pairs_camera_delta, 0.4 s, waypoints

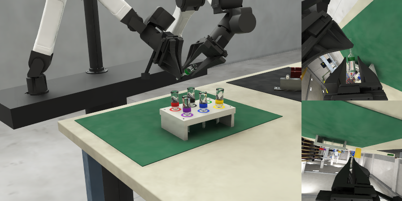R 88 -76 1138, 59 60 -54, 75 -16 64, 6. L 118 -93 1107, -61 78 -12, 74 62 25, 34. Camera 359, -5 -95 -30

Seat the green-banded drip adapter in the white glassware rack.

R: position x=+0 y=+0 z=+1 rotation rx=+0.2 ry=-0.2 rz=+0.1 grip=-4 | L: position x=-1 y=+1 z=+0 rotation rx=+0.0 ry=-0.2 rz=+0.4 grip=-18
